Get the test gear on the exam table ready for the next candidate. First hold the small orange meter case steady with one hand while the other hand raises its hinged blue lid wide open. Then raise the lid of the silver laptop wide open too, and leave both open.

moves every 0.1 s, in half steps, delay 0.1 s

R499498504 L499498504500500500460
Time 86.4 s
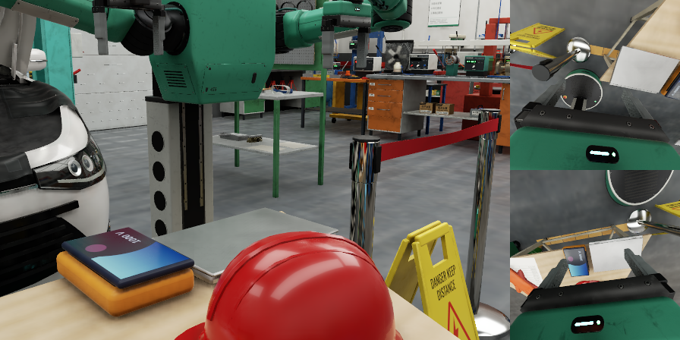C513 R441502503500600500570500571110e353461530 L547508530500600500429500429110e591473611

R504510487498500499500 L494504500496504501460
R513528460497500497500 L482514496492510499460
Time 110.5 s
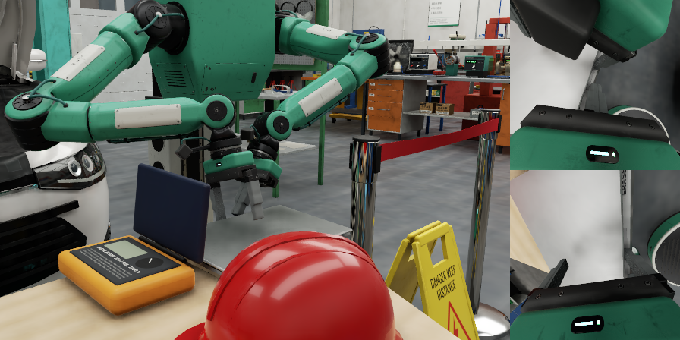C513 R493583497522594474438534571110e388535513 L490586518463581454422500563000e575503597

R502468501482500484500
R504466499
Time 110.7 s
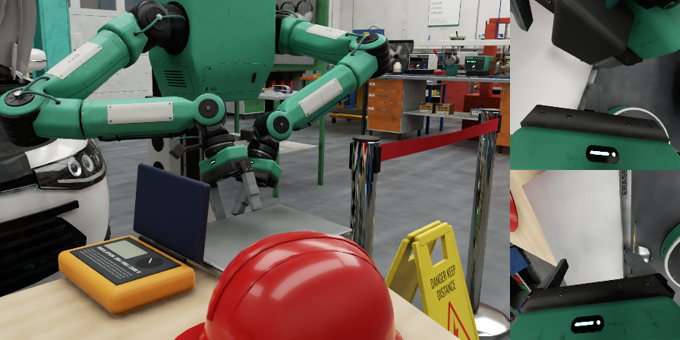C513 R492581497530589465441546567110e383533515 L490586518463580454422500563000e575503597

R506466496
R506470496499500497500e503486491
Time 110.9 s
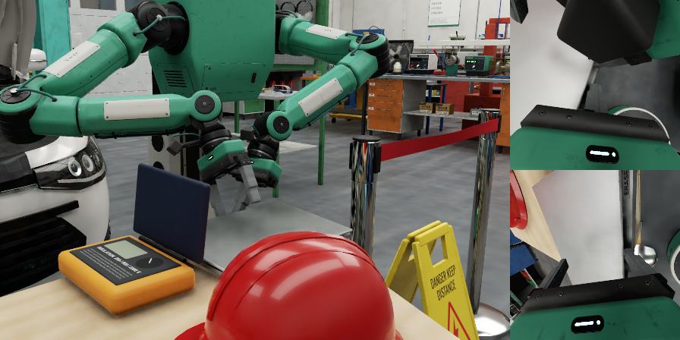C513 R492578497532587463442549565110e382532515 L490586518463580454422500563000e575503597

R506478496 L499508504
hold
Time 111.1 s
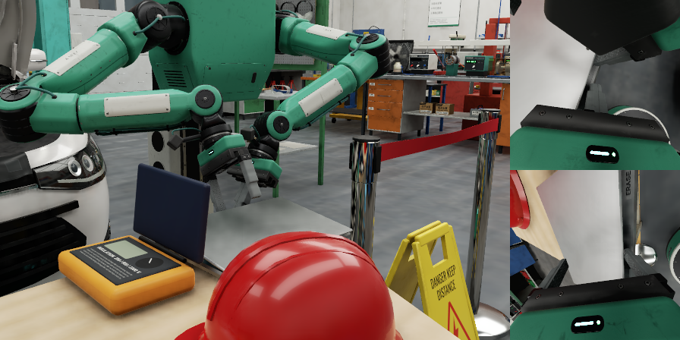C513 R492575497532587463442549566110e382530514 L490586518463580454422500563000e575503597

R505492497
hold
R503494499 L499506508
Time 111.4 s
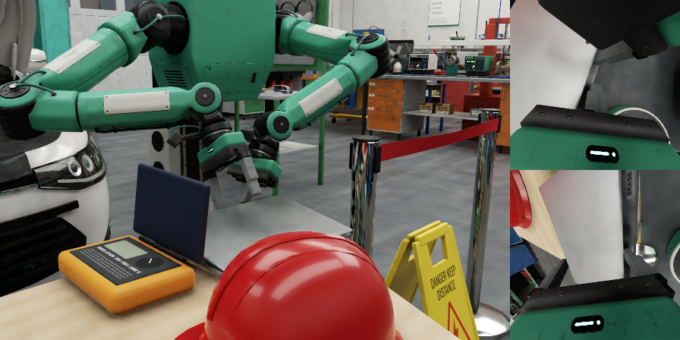C513 R492574497532587463442549565110e382530514 L490586518463580454422500563000e575503597

R498494506 L504488525
R492498510 L510468546
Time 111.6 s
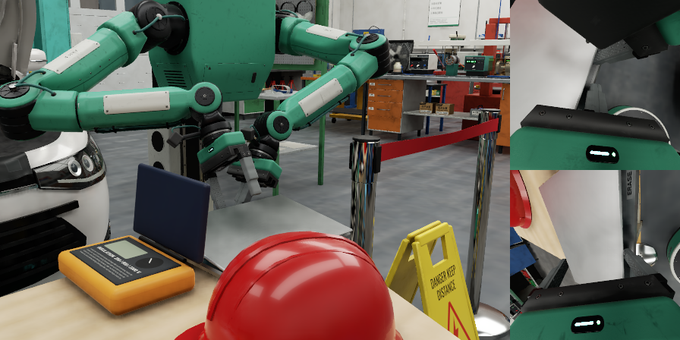C513 R492574497532587463442549565110e382530514 L490586518463581454422500563000e575503598

R495506509 L519444563
R501514503 L527436572
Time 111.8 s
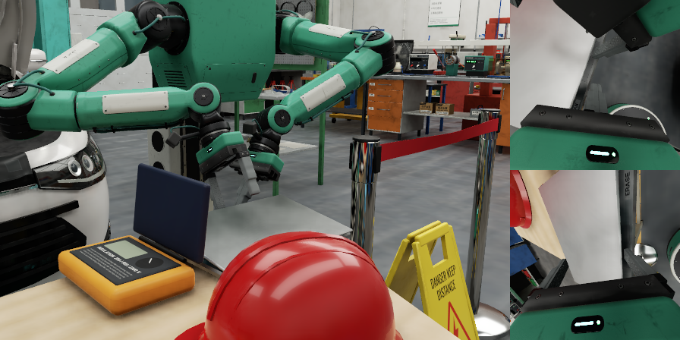C513 R492575498533587463443550565110e381529514 L491582524463581454422500563000e578501600

R508514494 L534432568
R512510489 L539430561500500500540
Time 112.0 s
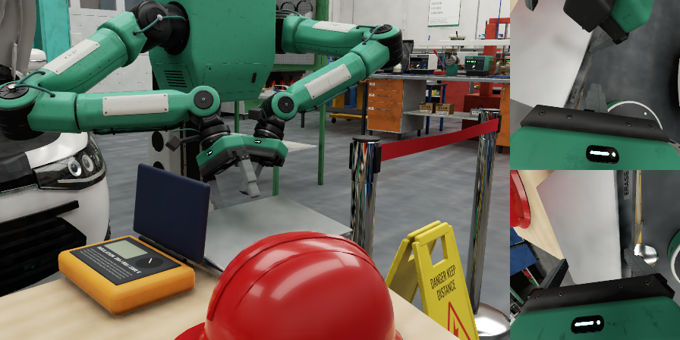C513 R492577498533587462443550565110e381530515 L495575531463581454422500563000e585497604

R512494489 L541434554502500501540
R509478492 L538438544502500501540
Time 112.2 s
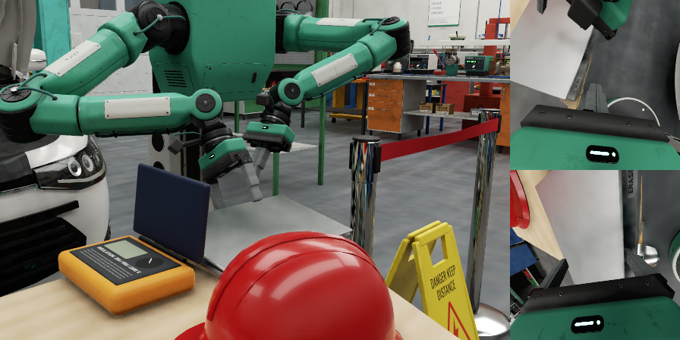C513 R493577496533587462443550565110e382531515 L499568537463581454422500562011e590491609

R507456492500500500500 L531452533500500500540
R511438487502500501500 L523466525500500500540
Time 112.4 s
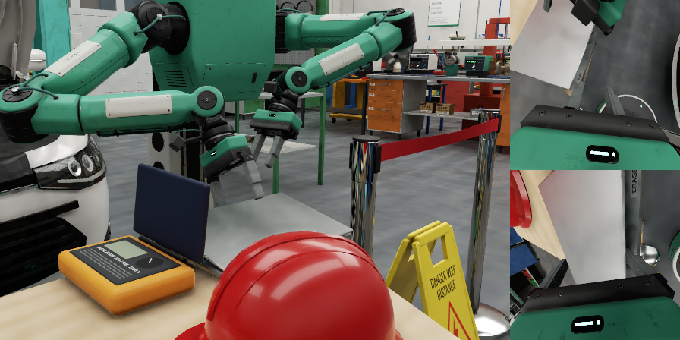C513 R494576496533587463443550565110e383531514 L502563541463581454422500562040e595486614

R518424478503500503500 L514482515500500500540
R526418473506500506500 L504494506500500500530
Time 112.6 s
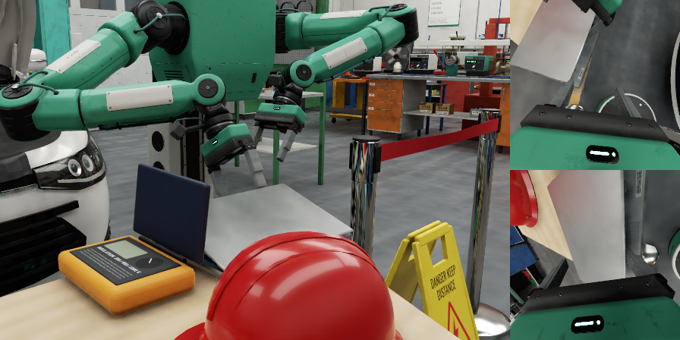C513 R495570495532587463443549566110e384530513 L505560543463581454422500562080e597482617

R535412463506502506500e564492464
R542410455504502506500
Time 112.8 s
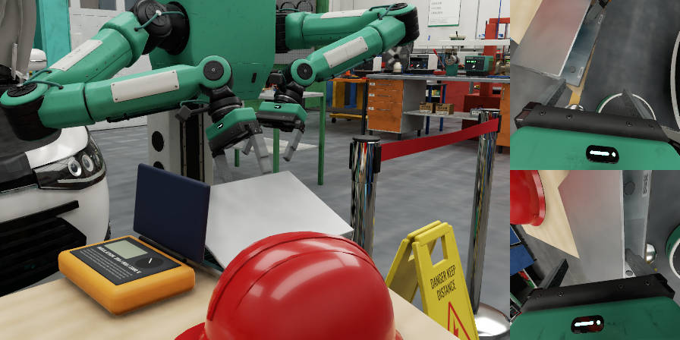C513 R497562492530589466441545567110e389530510 L505559544463581454422500562110e598482618

R549414447
R555420442500500500500
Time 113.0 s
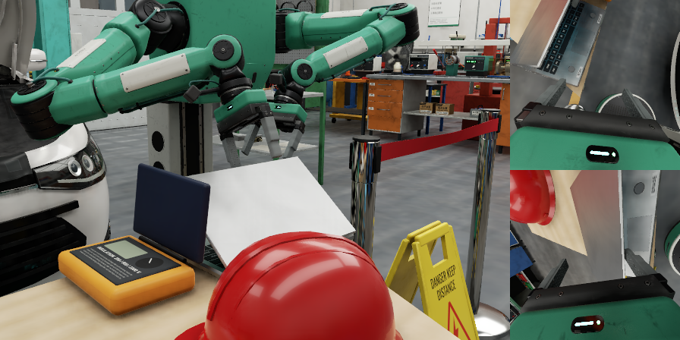C513 R501553487528591468440542568110e396528506 L505559543463581454422500562110e598482617

R559432437
R559442435
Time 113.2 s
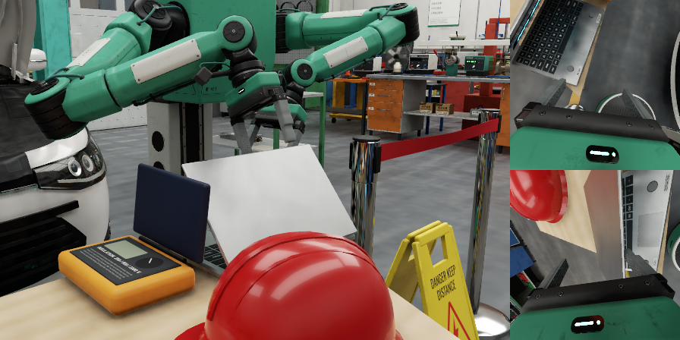C513 R508543479527591469440541568110e405528503 L505559544463581454422500562110e598482617

R559458437
R556470439
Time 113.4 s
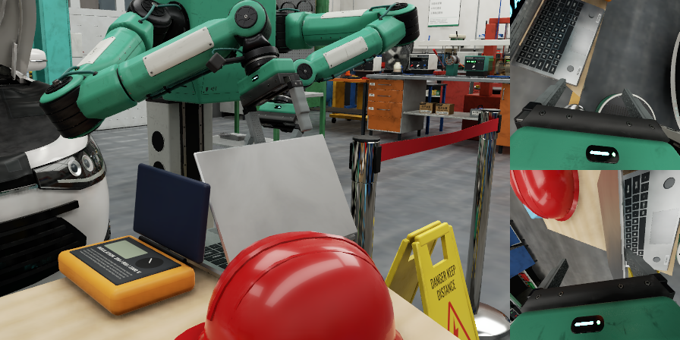C513 R514538472527591469440541568110e413527500 L505559544463581454422500562110e598482617

R555480442
R552490444
